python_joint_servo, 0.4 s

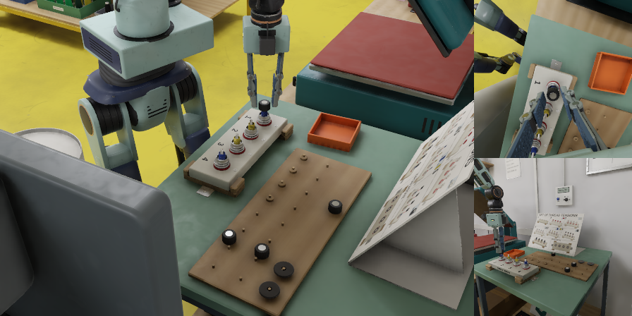R joints -6 17 9 128 -4 35 -125, 386 90 106, 0 0 -100, 60 80 0, 34. Torso joints 443. Base. Camera 1208 -640 771, -62 49 -61, 63 78 -1
arm.servo_j([-0.099, 0.301, 0.161, 2.230, -0.078, 0.620, -2.177])
arm.gripper.move(0.034)
torso.move(0.443)
base.move(0.000, 0.000, 0.000)

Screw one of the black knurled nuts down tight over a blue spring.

arm.servo_j([0.069, 0.313, 0.351, 2.232, -0.182, 0.622, -2.914])
arm.gripper.move(0.033)
